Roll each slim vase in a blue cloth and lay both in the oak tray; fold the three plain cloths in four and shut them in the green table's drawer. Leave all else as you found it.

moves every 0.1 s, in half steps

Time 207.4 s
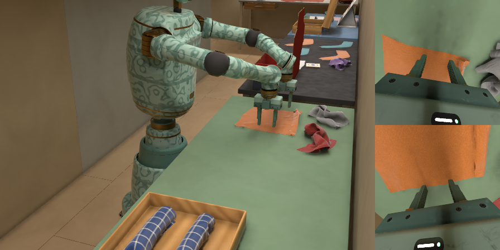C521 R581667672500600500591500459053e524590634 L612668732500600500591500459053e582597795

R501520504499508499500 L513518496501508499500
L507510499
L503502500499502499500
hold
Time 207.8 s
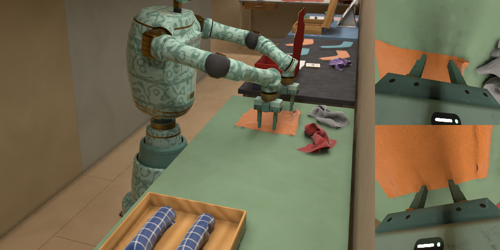C521 R582669672500600500590500456053e524592634 L614670732500600500590500455053e581599793

hold
R499506499 L499506499
R499512499 L499512499
R499514501 L497514500
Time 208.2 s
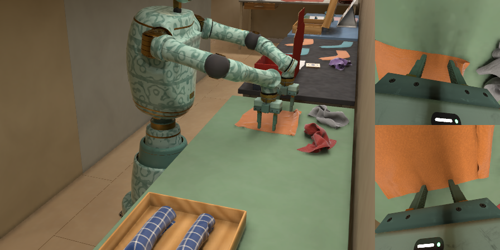C521 R582671672500600500590500456053e524593635 L614672732500600500590500455053e581600793

R499512501 L499512501
L499508501
hold
hold
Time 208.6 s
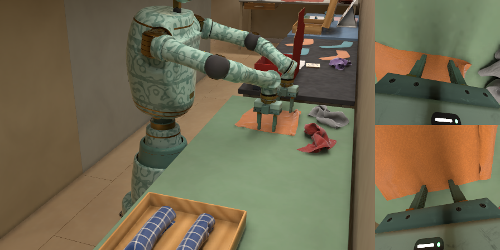C521 R582672672500600500590500456053e524593635 L614673732500600500589500455053e581601793

R499504499500500500492 L500502500500500500492
hold
hold
hold
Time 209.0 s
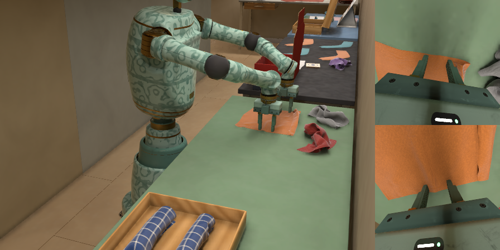C521 R582672672500600500590500456045e524593635 L614673732500600500589500455045e581601793

R500504500500500500494 L500502500500500500493
hold
hold
hold
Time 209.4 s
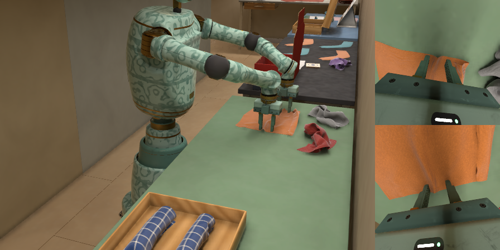C521 R582672672500600500590500456039e524594635 L614673732500600500589500455039e581601793

R499504499500500500493 L500502500500500500494
hold
hold
hold
R500504500500500500493 L500502500500500500493
